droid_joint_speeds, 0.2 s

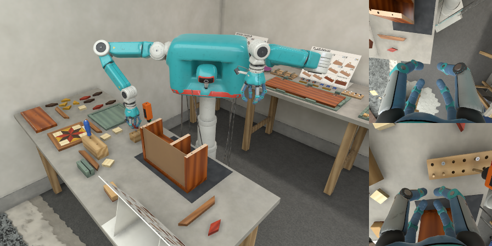R joints 24 95 -75 135 51 -51 -32, 193 -417 132, -1 0 -100, -5 100 0, 23, tips 0 -18 123, 18 0 123, 0 18 123, -18 0 123. L joints 80 66 -52 118 -75 103 -92, 380 237 455, 1 0 -100, -96 -29 -1, 39, tips 0 26 123, 27 0 123, 0 -26 123, -27 0 123. Torso joints 638. Base. Camera 1439 164 967, -83 -18 -52, -20 98 -2

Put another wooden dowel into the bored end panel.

[-0.26, -0.08, -0.21, -0.28, -0.40, 0.37, -0.52, 0.82, 0.000, 0.000, 0.000, 0.000, 0.000, 0.000, 0.000, 0.000, 0.000, 0.000, 0.000, 0.000, 0.00, 0.00, 0.00, 0.00, 0.00, 0.00, 0.00, 0.69, 0.000, 0.000, 0.000, 0.000, 0.000, 0.000, 0.000, 0.000, 0.000, 0.000, 0.000, 0.000, 0.000, 0.000, 0.000, 0.00]
